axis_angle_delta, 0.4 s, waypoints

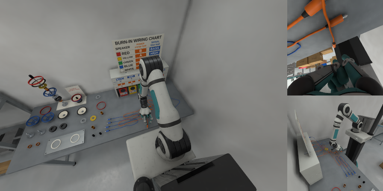R 332 17 54, -63 6 -78, -78 -15 61, 48, tips 0 38 65, -16 13 81, 17 24 146, -16 23 147, 13 2 78. Base. Camera 13 162 918, 57 -20 -80, -33 -94 0

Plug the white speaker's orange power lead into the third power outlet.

position: -0.5 -0.4 -5.0; rotation: 0.00 -0.01 -1.00 21.9; gripper: 4.5; thumb: 0.0 -0.4 2.5; index: 2.2 -1.5 -5.7; middle: 0.0 0.0 0.0; ring: 0.0 0.0 0.0; little: -1.8 0.3 -5.8
base: 0.0 0.0 0.0
